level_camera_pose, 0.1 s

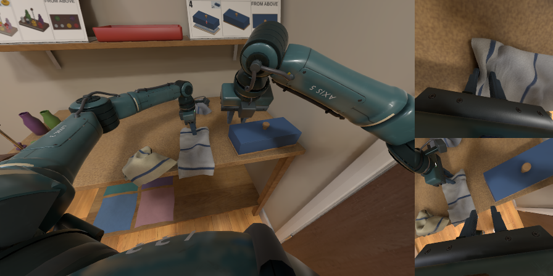R 87 230 348, -2 90 43, 100 1 2, 31. L -64 421 533, 16 99 -3, 7 -4 -100, 24. Base. Head 19 41. Camera 476, 0 66 75, 100 0 0
R522558337498590543600501502031 L484605383516599497507496400024 B500500500 E500500

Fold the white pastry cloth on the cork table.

L484606383515599497507496400021
